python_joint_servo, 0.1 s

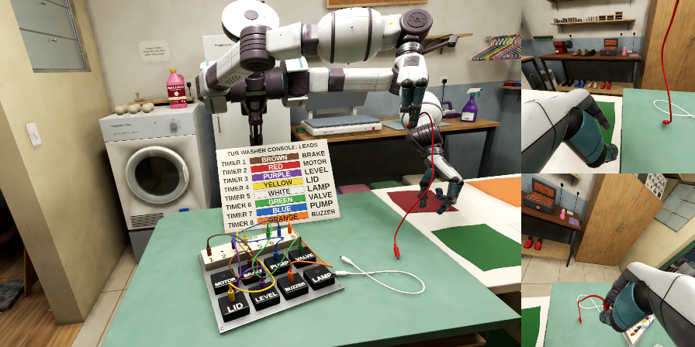R joints 126 -19 -97 54 75 -99 106, 740 348 381, 2 3 -100, 81 -59 0, 0, tips 24 45 153, 27 71 155, 8 56 78. L joints 102 82 -107 104 56 -25 79, 696 483 87, 22 -44 -87, -91 -41 -2, 18, tips 21 -31 153, 22 -85 155, 9 -54 93. Torso joints 512. Base. Camera 1442 -127 536, -93 8 -35, 11 99 -7
right.servo_j([2.200, -0.337, -1.685, 0.949, 1.305, -1.734, 1.856])
right.gripper.move(0.000)
right.move_thumb(0.024, 0.045, 0.153)
right.move_index(0.027, 0.071, 0.155)
right.move_middle(0.008, 0.056, 0.078)
left.servo_j([1.789, 1.423, -1.873, 1.809, 0.973, -0.428, 1.370])
left.gripper.move(0.018)
left.move_thumb(0.021, -0.031, 0.153)
left.move_index(0.022, -0.085, 0.155)
left.move_middle(0.009, -0.054, 0.093)
torso.move(0.512)
base.move(0.000, 0.000, 0.000)

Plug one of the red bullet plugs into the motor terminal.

right.move_thumb(0.028, 0.065, 0.146)
right.move_index(0.028, 0.050, 0.146)
left.move_index(0.022, -0.086, 0.154)
left.move_middle(0.009, -0.054, 0.092)
